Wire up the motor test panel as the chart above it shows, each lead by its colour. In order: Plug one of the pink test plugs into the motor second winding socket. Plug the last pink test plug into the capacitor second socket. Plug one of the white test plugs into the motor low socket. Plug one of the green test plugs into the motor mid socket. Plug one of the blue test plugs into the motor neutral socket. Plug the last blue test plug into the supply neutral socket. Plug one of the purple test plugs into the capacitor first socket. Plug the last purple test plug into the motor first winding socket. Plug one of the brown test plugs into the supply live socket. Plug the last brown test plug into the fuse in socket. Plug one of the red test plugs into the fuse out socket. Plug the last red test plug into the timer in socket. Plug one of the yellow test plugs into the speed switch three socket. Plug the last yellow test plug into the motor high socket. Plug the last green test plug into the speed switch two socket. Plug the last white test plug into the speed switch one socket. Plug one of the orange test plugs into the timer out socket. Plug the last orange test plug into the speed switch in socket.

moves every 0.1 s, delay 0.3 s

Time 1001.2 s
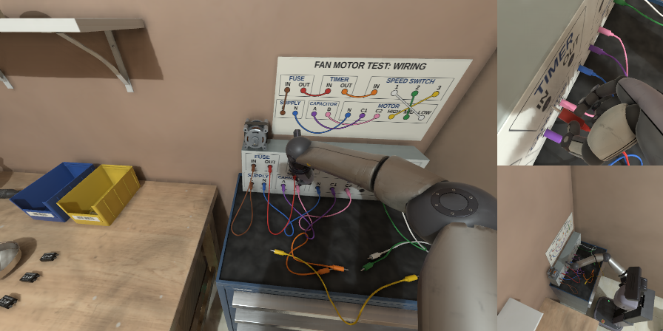C538 R541610376467576556587548485002t515528590i517547592m506538553r492537547e566551288 E506538

R498497500
R498496500
hold
R499496500
R499496500
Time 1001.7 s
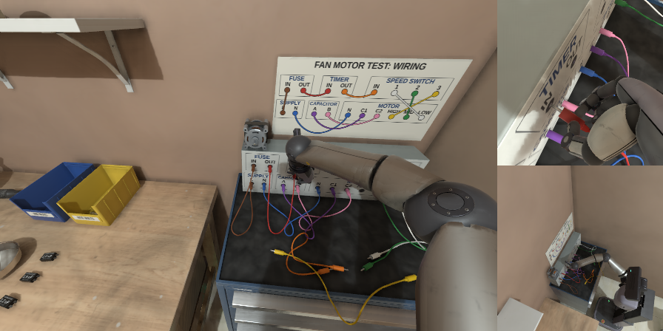C538 R541610377467576556587548486002t515528590i515548593m506538553r492537547e566551289 E506538

R499496500
R499498500
R499499501
hold
hold
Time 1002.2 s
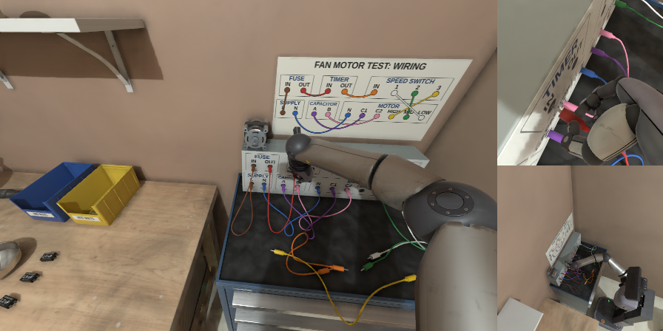C538 R541609377467576556587548486002t515528590i515548593m506538553r492537547e566551289 E506538

hold
R500500500t502509496i502491495
R502500500t501507497i501493496
Rt501509496i501492495
Rt502510495i502491494
R500500501500501500500t502509496i502492495
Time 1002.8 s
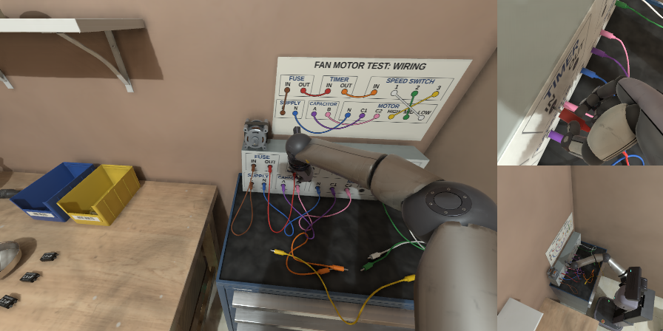C538 R541609377467576556587548485002t515528590i516548593m506538553r492537547e565551289 E506538

R500499501501501499500t502510495i502491494
R499499503502501496500t502511494i500489493
R498498503503502492500t503512494i501488493
R498498504504502488500t503514492i500487491
R497498504504502485500i499486491
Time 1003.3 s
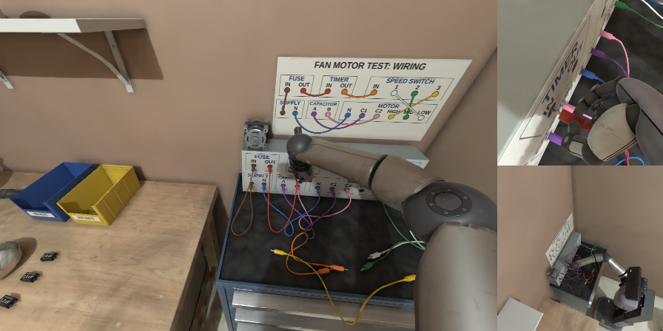C538 R542609378468576556587548485002t514528590i517548592m506538553r492537547e565551289 E506538

R498499503504502483500
R498498503504502482500i503486491
R498498504503501482500
R498498504502501481500
R498499504500501482500
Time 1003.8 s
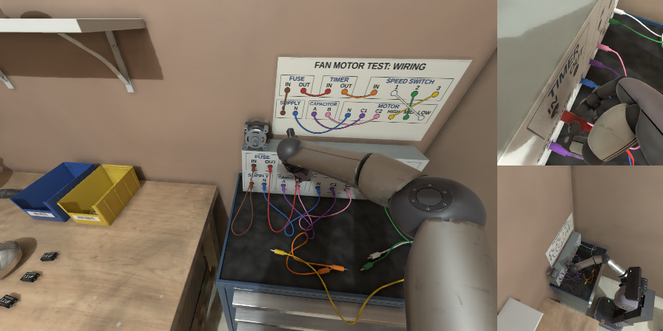C538 R543609379482578560593534485002t514528590i516548593m506538553r492537547e560550291 E506538

R499499503499500484500
R499499503499500489500
hold
hold
R500500503500500499500
